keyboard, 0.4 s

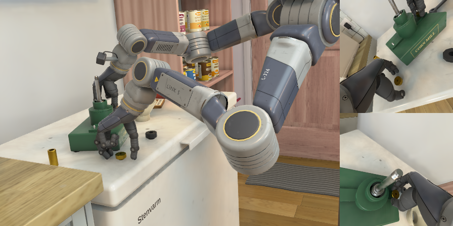R -216 281 1092, 0 100 -1, -83 0 56, 19, tips 13 29 124, 24 60 125, 6 65 125, -10 41 58, -21 40 53. L -154 342 867, 0 100 0, 94 0 -34, 55, tips 15 -12 125, 23 -81 125, 6 -82 125, -10 -40 66, -21 -39 60. Base. Camera 1208, -2 27 96, 100 8 0

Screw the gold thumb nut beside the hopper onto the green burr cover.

R> e9 x15 thumb 1 0 0 index 0 -1 0 middle 0 -1 0 ring 0 1 -2 little 0 1 -1
